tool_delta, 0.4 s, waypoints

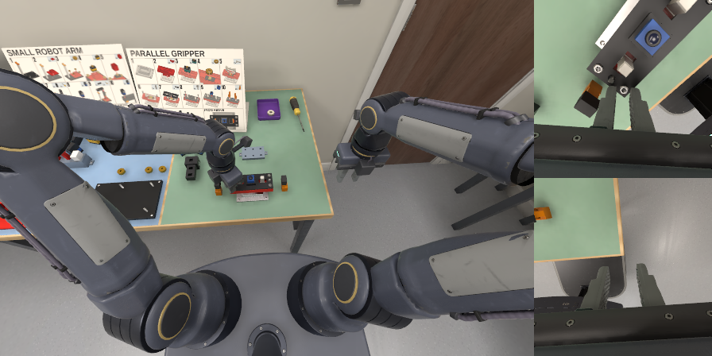R 221 498 313, 0 100 0, 100 0 7, 32. L -117 591 336, 0 100 0, 64 0 -77, 16. Base. Head -4 58. Camera 671, 0 85 53, 100 0 0

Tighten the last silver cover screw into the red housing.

R500500500 L502505500500500393500 B500500500
